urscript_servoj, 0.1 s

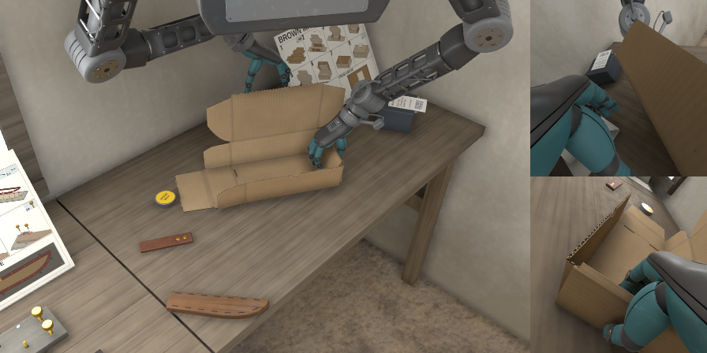R joints 0 47 -63 87 -96 29 92, 191 -191 29, 0 0 -100, -6 100 0, 28, tips 16 27 123, 21 69 125, 4 70 125, -12 68 121. L joints 20 27 -63 104 48 -57 -29, 319 -39 220, -4 0 -100, -8 100 0, 94, tips 15 7 124, 21 -101 126, 4 -101 126, -12 -101 122. Torso joints 651. Base. Camera -913 240 966, 74 -17 -65, -21 -98 1
servoj([-0.0004, 0.8277, -1.0976, 1.5216, -1.6791, 0.5137, 1.5986]) # right
rq_move(181) # right
set_thumb([0.016, 0.027, 0.123]) # right
set_index([0.021, 0.069, 0.125]) # right
set_middle([0.004, 0.070, 0.125]) # right
set_ring([-0.012, 0.068, 0.121]) # right
servoj([0.3420, 0.4643, -1.0958, 1.8170, 0.8435, -0.9972, -0.5000]) # left
rq_move(6) # left
set_thumb([0.015, 0.007, 0.124]) # left
set_index([0.021, -0.101, 0.126]) # left
set_middle([0.004, -0.101, 0.126]) # left
set_ring([-0.012, -0.101, 0.122]) # left
set_torso([0.651])
set_base([0.000, 0.000, 0.0000])

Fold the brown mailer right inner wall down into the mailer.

servoj([0.0001, 0.8199, -1.0977, 1.5096, -1.6768, 0.5117, 1.5932]) # right
rq_move(221) # right
set_thumb([0.019, 0.062, 0.108]) # right
set_index([0.020, 0.047, 0.118]) # right
set_middle([0.004, 0.058, 0.121]) # right
set_ring([-0.012, 0.064, 0.120]) # right
servoj([0.3401, 0.4683, -1.0940, 1.8208, 0.8432, -0.9957, -0.4989]) # left
rq_move(7) # left
set_ring([-0.012, -0.102, 0.122]) # left
